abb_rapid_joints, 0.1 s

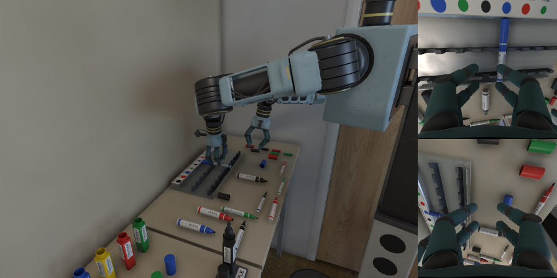R joints 35 34 -57 103 -134 84 29, 447 -99 102, 12 16 -98, -89 -42 -18, 32, tips 19 -24 131, 19 24 131, -19 24 131, -19 -24 131. L joints 74 22 -104 72 -95 58 -22, 523 77 76, 4 -14 -99, 28 -95 15, 29, tips 18 23 131, 19 -23 131, -19 -23 131, -19 23 131. Torso joints 812. Base. Camera -95 787 576, 63 -67 -40, -74 -67 -4
T_ROB_R: MoveAbsJ [35.1,33.5,-57.2,103.2,-133.6,83.7,28.6], vmax, fine, tool0;
T_ROB_R: g_MoveTo 31.6;
T_ROB_R: Set_thumb [18.6,-23.9,131.3];
T_ROB_R: Set_index [18.6,24.0,130.9];
T_ROB_R: Set_middle [-18.6,24.1,130.8];
T_ROB_R: Set_ring [-18.6,-24.0,131.1];
T_ROB_L: MoveAbsJ [73.9,22.2,-103.9,71.5,-95.0,58.5,-22.1], vmax, fine, tool0;
T_ROB_L: g_MoveTo 29.0;
T_ROB_L: Set_thumb [18.4,22.6,130.8];
T_ROB_L: Set_index [18.6,-22.6,131.1];
T_ROB_L: Set_middle [-18.6,-22.6,130.9];
T_ROB_L: Set_ring [-18.6,22.6,131.0];
Set_torso [811.5];
Set_base [0.0,0.0,0.0];

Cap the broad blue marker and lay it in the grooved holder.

T_ROB_R: MoveAbsJ [33.5,31.1,-60.8,99.4,-136.4,89.7,36.1], vmax, fine, tool0;
T_ROB_R: g_MoveTo 31.4;
T_ROB_R: Set_middle [-18.6,24.2,130.7];
T_ROB_R: Set_ring [-18.6,-24.0,131.0];
T_ROB_L: MoveAbsJ [76.2,39.3,-107.0,89.2,-98.7,58.5,-20.0], vmax, fine, tool0;
T_ROB_L: g_MoveTo 28.6;
T_ROB_L: Set_thumb [18.3,22.6,130.8];
T_ROB_L: Set_index [18.6,-22.6,130.6];
T_ROB_L: Set_middle [-18.6,-22.8,130.8];
T_ROB_L: Set_ring [-18.6,22.7,130.9];
